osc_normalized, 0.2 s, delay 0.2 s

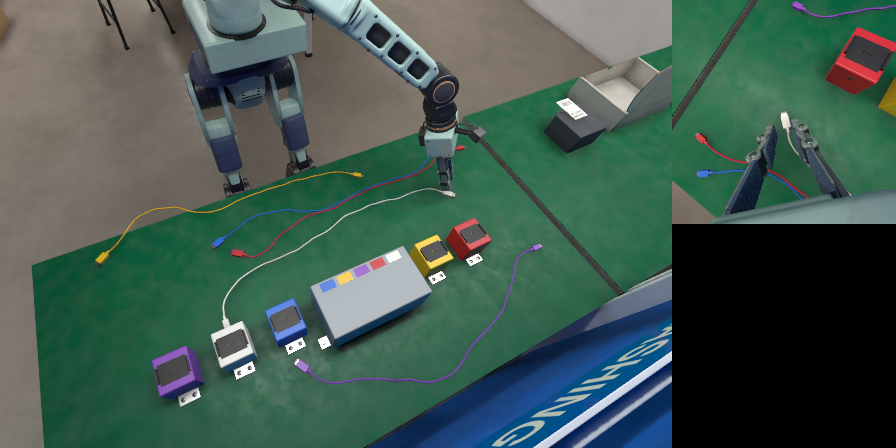R 581 344 56, 26 27 -93, 71 -70 0, 27. Base. Camera 941 -195 764, -44 26 -86, 44 90 5

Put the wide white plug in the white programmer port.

[0.001, 0.003, -0.059, 0.000, 0.000, 0.000, 0.62, 0.000, 0.000, 0.000]
